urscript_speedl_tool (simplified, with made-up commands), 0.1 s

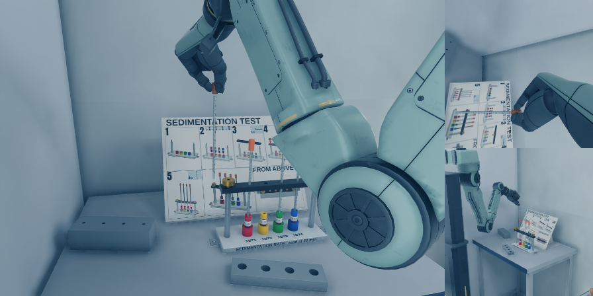R -21 38 624, 29 76 59, -81 -14 57, 1, tips 19 40 148, 22 66 150, 8 54 76, -14 48 69. Base. Camera 394, 0 27 96, 100 -2 0

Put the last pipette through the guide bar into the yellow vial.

speedl(in_tool([-0.138, -0.133, 0.034, 0.46, -0.06, 0.52]), a=5)
rq_move(254)
set_thumb([0.000, 0.000, 0.000])
set_index([0.000, 0.000, 0.000])
set_middle([0.000, 0.000, 0.000])
set_ring([0.000, 0.000, 0.000])
set_base([0.000, 0.000, 0.00])
